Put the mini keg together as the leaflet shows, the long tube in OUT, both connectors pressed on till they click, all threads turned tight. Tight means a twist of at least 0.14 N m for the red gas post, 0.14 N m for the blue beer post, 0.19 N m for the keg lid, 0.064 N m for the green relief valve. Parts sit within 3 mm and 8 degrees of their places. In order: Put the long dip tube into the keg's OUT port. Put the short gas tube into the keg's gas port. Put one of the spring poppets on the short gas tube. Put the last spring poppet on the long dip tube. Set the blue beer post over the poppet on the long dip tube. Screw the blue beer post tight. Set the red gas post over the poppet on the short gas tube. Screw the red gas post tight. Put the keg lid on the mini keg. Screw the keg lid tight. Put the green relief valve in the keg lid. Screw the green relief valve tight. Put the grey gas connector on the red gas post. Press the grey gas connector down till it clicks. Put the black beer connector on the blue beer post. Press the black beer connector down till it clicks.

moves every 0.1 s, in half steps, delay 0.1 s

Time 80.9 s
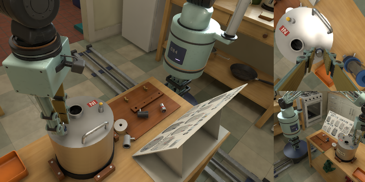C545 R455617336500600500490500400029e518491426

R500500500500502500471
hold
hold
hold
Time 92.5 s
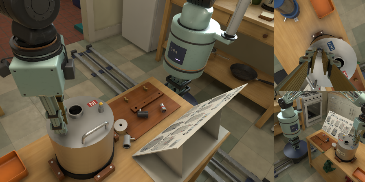C545 R455618336501600500500500600018e518491426

R498500500500582502500
R498500500500582500500
R498500500500582500500
R498500500500582500500
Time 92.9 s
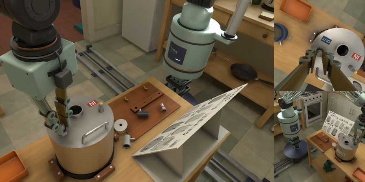C545 R455618335500600501551499586018e518491426

R498500500500582502500
R498500500500582500500
R498500500500576500500
R498500500500564500500
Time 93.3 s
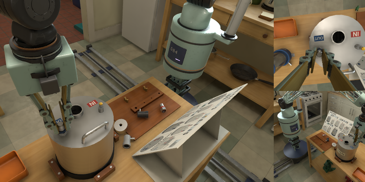C545 R455618336501600500594499535018e518492426

R500500500500554502500
R500500500500552502500
R500500500500552500500
R498500500500552500500
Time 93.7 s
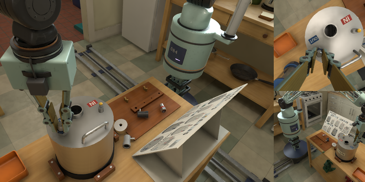C545 R455618336500600500600500497018e518491426

R498500500500552500500
R500500500500554500500
R500500500500542500500
hold
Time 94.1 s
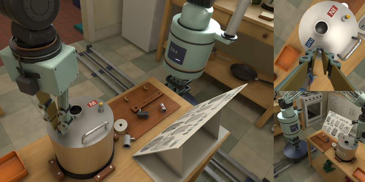C545 R455618336500600500592500462018e518491426

hold
hold
R500500500500502500511
hold
hold
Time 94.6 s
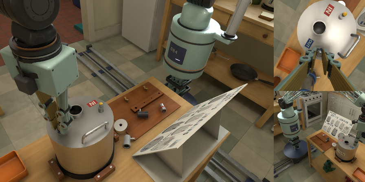C545 R455618336500600500591500460023e518491426

hold
R500490500
R500472500
R512452512496496496500
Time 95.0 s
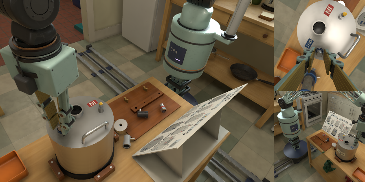C545 R455616335500600500591500459029e518490427

R533438531488492488500
R554444552483488479500
R570466568479486473500
R578492574477486469500
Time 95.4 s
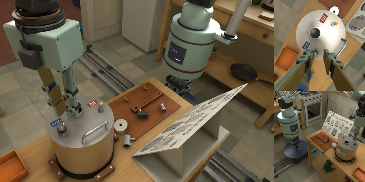C545 R464605343509599491593488466029e521474440

R582504579475488469500
R582510577471492469500
R582516577467496471500
R578520574465500477500
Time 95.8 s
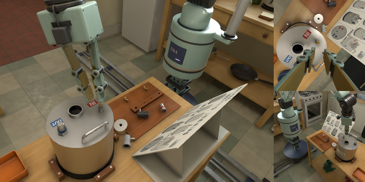C545 R481606359529592473591465478029e522461457

R574524570467504483500
R570526566470506491500
R568528562474508499500
R566530562480508505500
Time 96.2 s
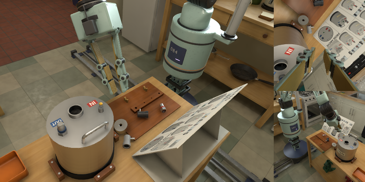C545 R496612374534579450587454485029e523453469

R560532560488508512500
R558532556493506516500
R560534554499502520500
R558538552505500524500
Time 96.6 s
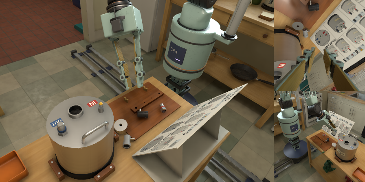C545 R508617385524576439590459484029e528448473

R558540552511496524500
R560546554515492524500
R562552556519488525500
R566558558523484523500
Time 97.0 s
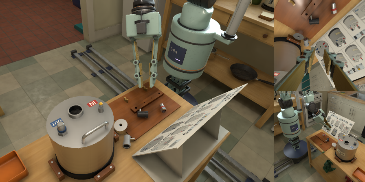C545 R522627398509583444597480485029e539445470

R566566558527482521500
R562576554529480517500
R560584550532476513500
R553592542532472509500
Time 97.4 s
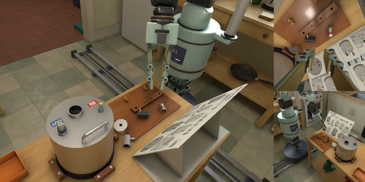C545 R535642410502592460600496496029e545449458

R541594529528470507500
R528582515522474505500
R516562507516480503500
R508540504510488500500
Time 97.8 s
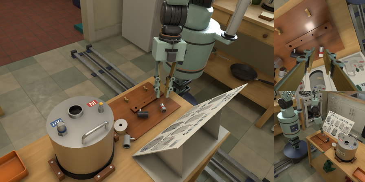C545 R543660415503597478599501516029e544461441

R502522500
R500508500502500500500
R500502500
hold
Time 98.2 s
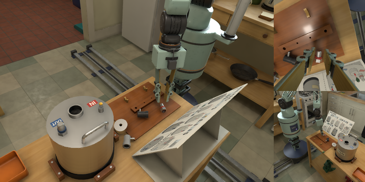C545 R543664416504598481598500519029e543464438

hold
R500514498
R500528496
R502536496
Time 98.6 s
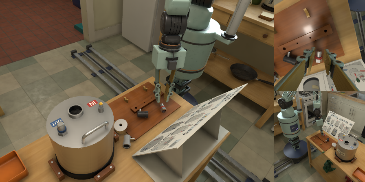C545 R543665416504598481598500519029e543464437

R502532498
R500518498
hold
R500498500
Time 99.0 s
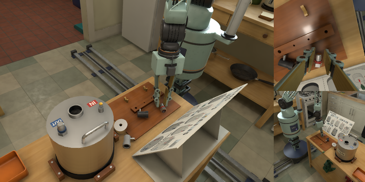C545 R544672415504598481598500519029e541471431

hold
hold
hold
R500500500500498498471
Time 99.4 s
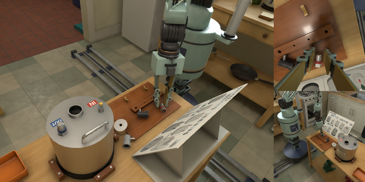C545 R544672415504598481598500519029e541471431

hold
R500500500500500500500
hold
hold
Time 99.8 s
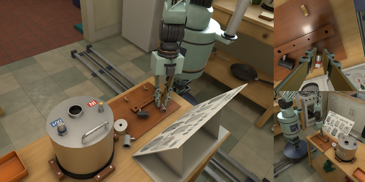C545 R544672415504598481598500520019e541471432

hold
R500490500
R498474498498498500500
R488452492490486506500
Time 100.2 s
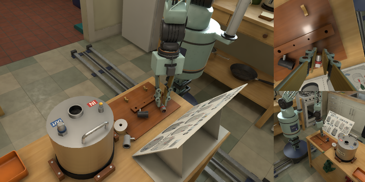C545 R544670415504598481598500520018e541468434

R471430479478468511500
R459418469472456515500
R453424463469450517500
R453436461469448519500
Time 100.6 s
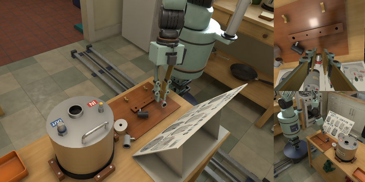C545 R537655410502594467589513543018e540457448

R453444465469450523500
R457448467469450525500
R459454467469450527500
R461458471471452527500
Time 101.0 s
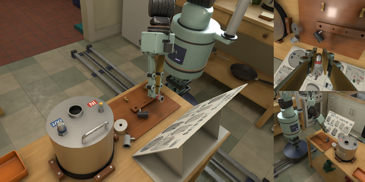C545 R528643402503586449563538568018e533454458

R463460471471452529500
R465464471471452531500
R465464473471454531500
R465466473471456533500
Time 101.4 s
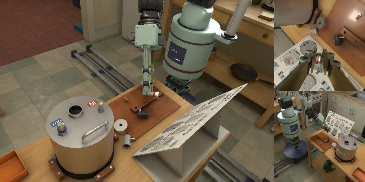C545 R520635396506575434525562574018e525455464

R467468475471456535500
R467468473471458535500
R467468473469460535500
R467468475469462537500
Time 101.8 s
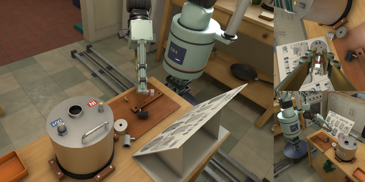C545 R513628390511563423484577561018e516458467

R465470475467462539500
R465468473467464539500
R463468471467466539500
R465468471467466541500
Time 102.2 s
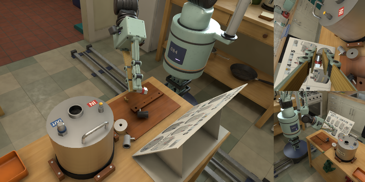C545 R506621385517551416451579537018e508462469

R463468471465468543500
R461468471463470543500
R457468469463472543500
R455468465463474543500
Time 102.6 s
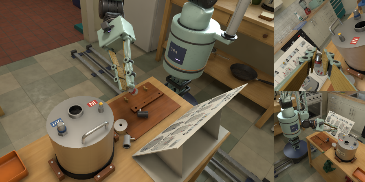C545 R497613378526534410420560499018e497471470

R453466463463476543500
R449466460463478543500
R445468458461480545500
R447480458465482541500
